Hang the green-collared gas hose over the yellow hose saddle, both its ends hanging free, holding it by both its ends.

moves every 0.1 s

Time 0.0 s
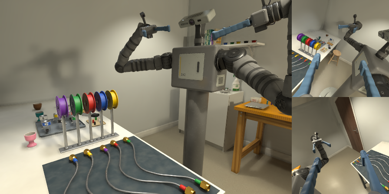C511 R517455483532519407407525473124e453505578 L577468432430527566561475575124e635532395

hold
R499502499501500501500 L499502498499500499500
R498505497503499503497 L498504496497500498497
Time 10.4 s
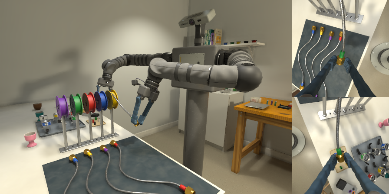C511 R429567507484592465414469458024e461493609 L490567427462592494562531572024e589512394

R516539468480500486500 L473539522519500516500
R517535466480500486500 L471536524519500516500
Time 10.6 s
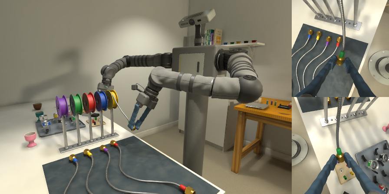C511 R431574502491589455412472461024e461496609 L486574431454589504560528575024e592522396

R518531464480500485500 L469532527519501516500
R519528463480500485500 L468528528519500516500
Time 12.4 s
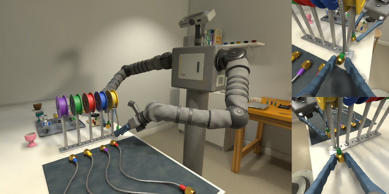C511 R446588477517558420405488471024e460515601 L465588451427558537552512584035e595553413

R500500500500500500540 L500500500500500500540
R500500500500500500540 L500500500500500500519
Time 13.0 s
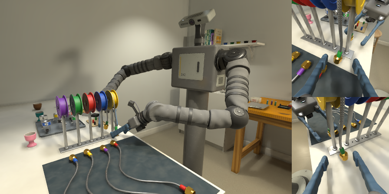C511 R446588477517558420405488471080e460515601 L465588451427558537553512584080e595553413

R499497504 L504497498
R498491511 L510492495
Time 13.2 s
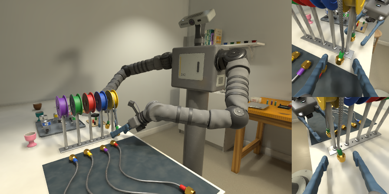C511 R446588477517558420405488471080e460515601 L466588451427558537553512584080e595553413

R496481523500500500515 L521481490500500500515
R493469536 L533470485
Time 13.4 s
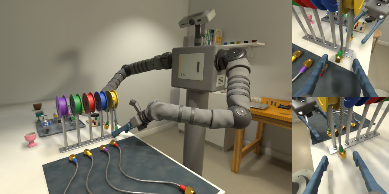C511 R445586480517558420405488471080e461514604 L468586450427558537552512584080e598552411

R492460545500500500539 L541460481500500500539
R492454549 L546454480
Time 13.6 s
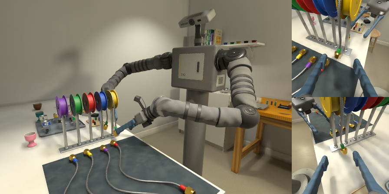C511 R444580488516558420405488471080e463509610 L475580447427558537552512584096e604549407

R493452549500500500540 L545452481500501500528
R494452547500499499533 L544452482
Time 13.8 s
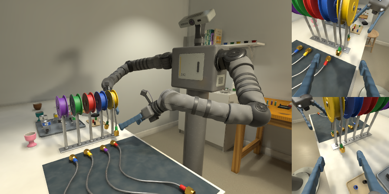C511 R442572496516558420405488472116e467505618 L482572443427558536552512585124e611545403

R495457540 L538457485
R497467530 L529467488
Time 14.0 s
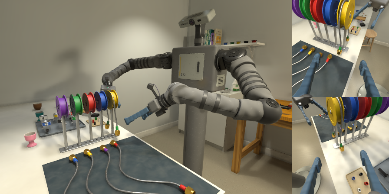C511 R441564503516558420405488472124e471501624 L489564440427558536552513584124e617541399

R498479519 L518479493
L509489497
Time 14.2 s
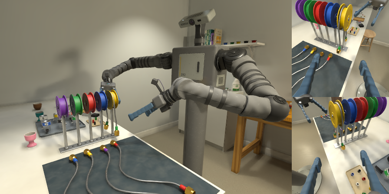C511 R441559507517558420405488471124e473499627 L493560439427558537552513584124e620539397

R500496504
R500499501500500500500
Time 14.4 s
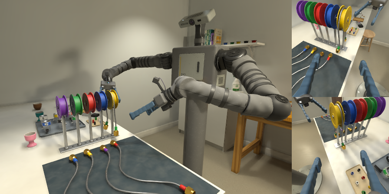C511 R441558508517558421405488471124e474498627 L494558439427558537553512584124e621538397

hold
hold
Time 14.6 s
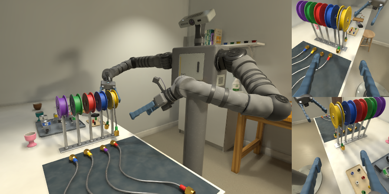C511 R441558508517558420405488471124e474498628 L494558439427558537553512584124e621538397

hold
hold
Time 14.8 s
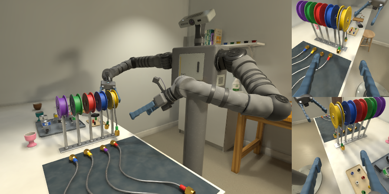C511 R441558508517558420405488471124e474498628 L494558439427558537553512584124e621538397

hold
hold
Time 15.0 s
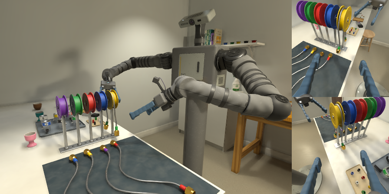C511 R441558508517558420405488471124e474498628 L494558439427558537553512584124e621538397

hold
hold
